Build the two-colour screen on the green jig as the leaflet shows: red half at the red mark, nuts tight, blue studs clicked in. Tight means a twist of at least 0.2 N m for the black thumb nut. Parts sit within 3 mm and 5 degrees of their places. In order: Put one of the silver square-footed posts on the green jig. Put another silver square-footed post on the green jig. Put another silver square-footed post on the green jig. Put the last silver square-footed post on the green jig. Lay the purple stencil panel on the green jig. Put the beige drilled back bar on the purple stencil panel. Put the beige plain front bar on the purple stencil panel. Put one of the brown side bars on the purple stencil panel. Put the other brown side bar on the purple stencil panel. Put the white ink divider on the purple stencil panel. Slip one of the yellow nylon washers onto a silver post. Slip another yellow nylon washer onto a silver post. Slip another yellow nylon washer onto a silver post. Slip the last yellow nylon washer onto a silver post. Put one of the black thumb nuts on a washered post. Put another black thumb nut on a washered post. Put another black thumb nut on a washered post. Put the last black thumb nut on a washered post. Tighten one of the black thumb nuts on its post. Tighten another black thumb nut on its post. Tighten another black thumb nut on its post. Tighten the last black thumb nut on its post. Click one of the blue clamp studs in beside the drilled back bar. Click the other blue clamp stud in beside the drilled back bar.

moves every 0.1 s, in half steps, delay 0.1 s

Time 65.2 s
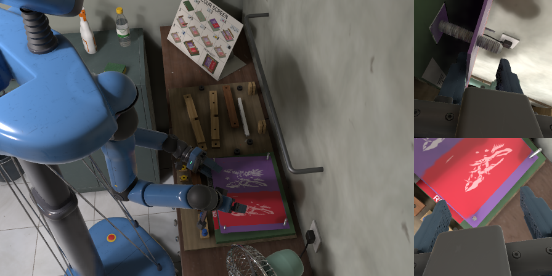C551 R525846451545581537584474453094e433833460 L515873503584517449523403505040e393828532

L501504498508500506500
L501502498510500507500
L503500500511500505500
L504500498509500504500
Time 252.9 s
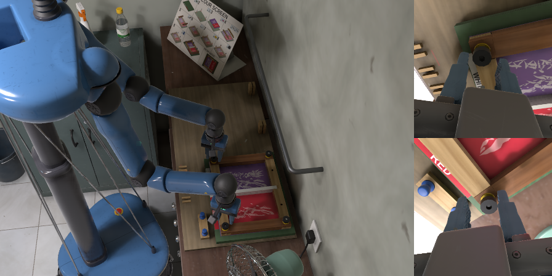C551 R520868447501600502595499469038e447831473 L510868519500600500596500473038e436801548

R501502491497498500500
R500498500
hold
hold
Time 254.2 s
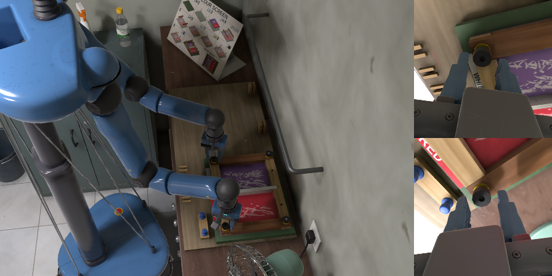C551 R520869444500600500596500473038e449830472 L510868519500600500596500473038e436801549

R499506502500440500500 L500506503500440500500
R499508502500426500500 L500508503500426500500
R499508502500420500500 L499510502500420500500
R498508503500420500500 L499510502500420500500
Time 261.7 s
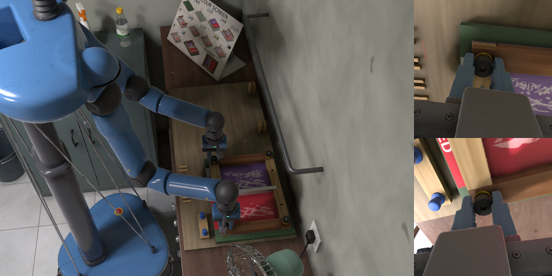C551 R520873445500600500600500506025e447831473 L510873520500600500600500506025e436801549

R500500500500594500500 L500500500500594500500
R500500500500614500500 L500500500500612500500
R500500500502616501500 L500500500500616500500
R500500500502616501500 L500500500499618502500
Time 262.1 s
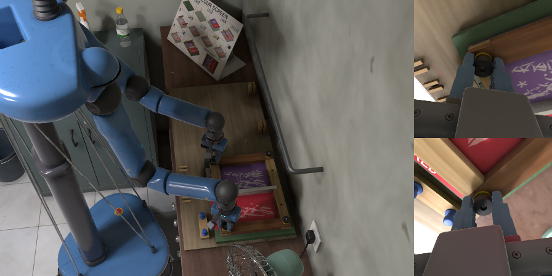C551 R520873445501600500586499449025e447831473 L509873521500600500586500450025e436801549

R500500500502616501500 L500500500499618502500
R500500500500618500500 L500500500499618502500
R499500502500618500500 L500500500500616500500
R499500502500618500500 L500500500500616500500
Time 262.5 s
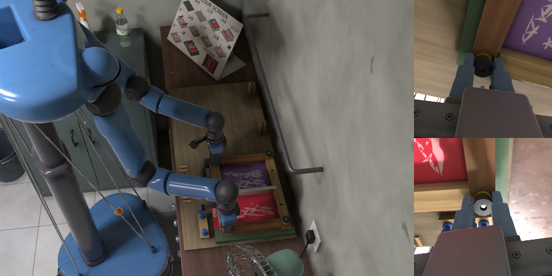C551 R520873445500600500514500401025e447831473 L510873521500600501514501401025e436801549

R500500500503616500500 L500500500499618502500
R500500500503616500500 L500500500499618502500
R502500501501618498500 L498500499499618502500
R502500501500618500500 L498500499499618502500
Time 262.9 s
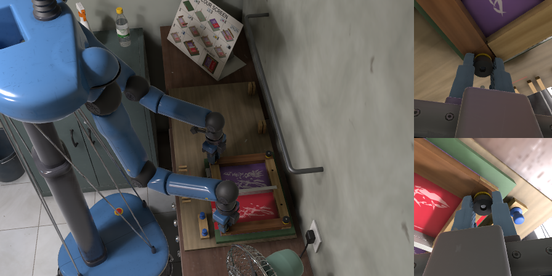C551 R520873445500600500432500426025e447831473 L510873521500600501432501427025e436801549

R502500501501618498500 L498500499499616502500
R500500500501618498500 L498500499499616502500
R500500500501618498500 L498500499499618502500
R502500501501618498500 L498500499499618502500
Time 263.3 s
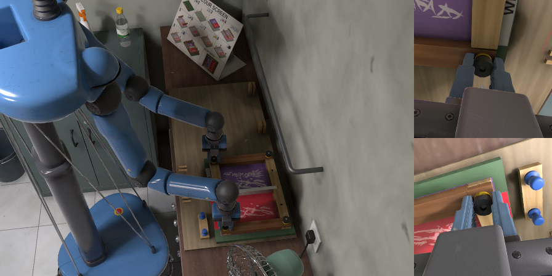C551 R520873445500600500400500507025e447831473 L510873521501600500400501506025e436801549

R502500501498616499500 L498500499499618502500
R500500500498616499500 L498500499500618500500
R500500500501618498500 L498500499500618500500
R500500500501618498500 L498500499499616502500
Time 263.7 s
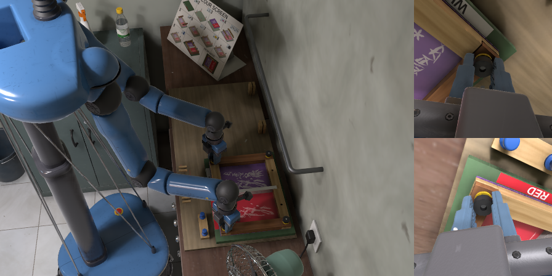C551 R520873445500600500443500582025e447831473 L510873521501600500443501582025e436802549

R500500500500610500510 L498500499499608502510
R500500500500568500508 L498500499500568500508
R500500500500522500500 L497500500500524500500
hold
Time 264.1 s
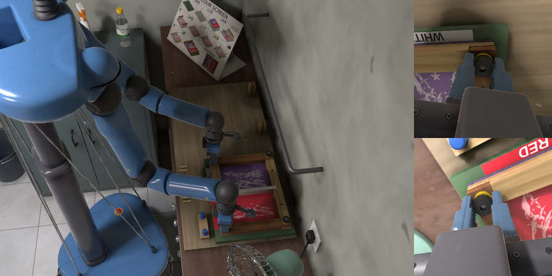C551 R520874445500600500513500599025e447831473 L510873520500600500512500599025e436801549

hold
hold
hold
R500498500
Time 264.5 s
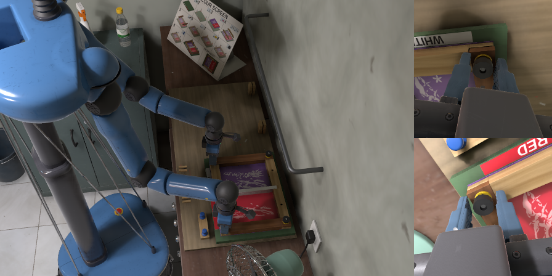C551 R520874445500600500514500599035e447831473 L509874520500600500514500599033e436802549

hold
L500500500
R500500500
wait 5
L499500502
hold
hold
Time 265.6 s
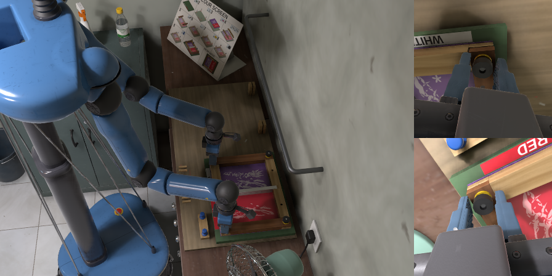C551 R520874445500600500514500599033e447831473 L509874521500600500514500599033e436802549

hold
R500500500500452500500 L500500500500450500500
R500500500500402500500 L500500500500400500500
R500498500500384500500 L500498500500386500500
R500498500500382500500 L500498500500384500500
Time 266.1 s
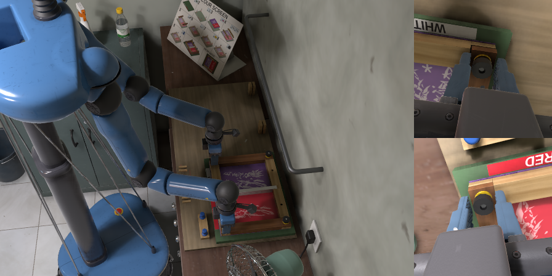C551 R520874445500600500478500598033e447831473 L509874521500600500477501597033e436802549

R500500500500382500500 L500500500500382500500
R499500502500384500500 L500500500500382500500
R497500500500384500500 L500498500502384501500
R498498499500382500500 L500498500503384500500
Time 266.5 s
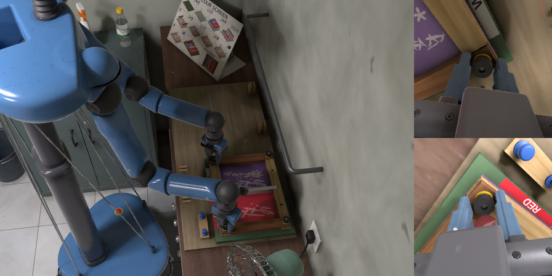C551 R520874445500600500410500544033e447831473 L510874521500600499410501543033e436802549

R500498500500382500500 L500500500501384498500
R500500500500384500500 L499500502500382500500
R500500500500384500500 L499500502500382500500
R500500500500382500500 L500500500500382500500
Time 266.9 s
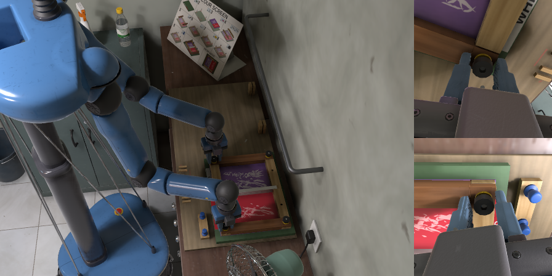C551 R520873445500600500409500458033e447831473 L510874521500600500410500457033e436801549

R500500500500382500500 L498500499500384500500
R500500500500384500500 L500498500501384498500
R500498500500384500500 L500498500501384498500
R500498500500382500500 L500500500500382500500
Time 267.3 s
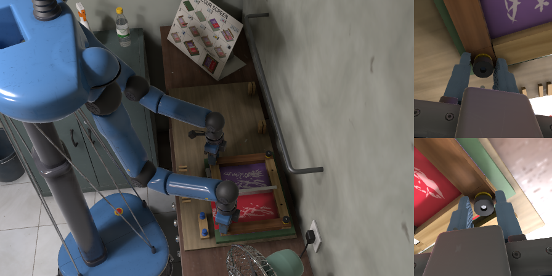C551 R520874445500600500476500403033e447831473 L510874521500600500476501403033e436801549

R498500499500382500500 L500500500500382500500
R497500500500384500500 L500498500500382500500
R499500502500384500500 L498498499500384500500
R500498500498382499500 L500500500500384500500
